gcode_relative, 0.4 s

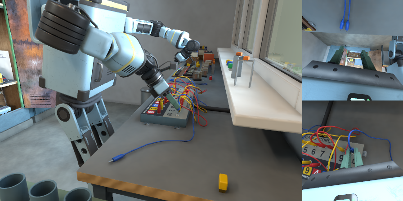R 455 -191 79, 58 24 -77, 38 -92 0, 11. L 318 496 105, -65 15 -74, -26 -97 3, 52. Base. Camera 559 -946 347, -25 92 -32, 96 26 2

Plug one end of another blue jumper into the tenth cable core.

T1 G91 G1 X-0.4 Y0.2 Z0.1 A0.0 B0.0 C0.0 S0.0
T2 G91 G1 X-1.2 Y26.7 Z-50.3 A2.2 B6.6 C0.6 S52.1
